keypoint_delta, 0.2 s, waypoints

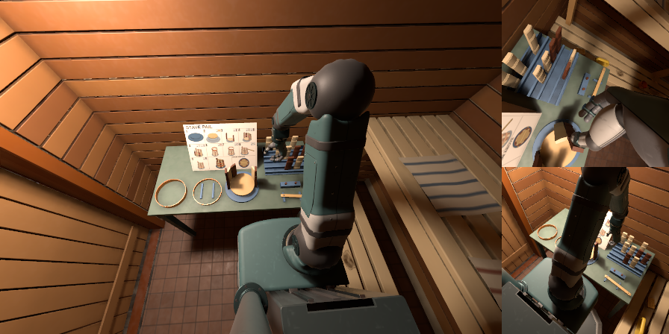R 92 674 492, -56 81 15, 76 58 -29, 30, tips 15 25 124, 24 70 126, 7 69 125. Base. Head -4 58. Camera 1744, 0 85 53, 100 0 0

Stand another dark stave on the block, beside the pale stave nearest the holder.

R542499519521509531507501515t500500500i500500500m500500500 B500500500
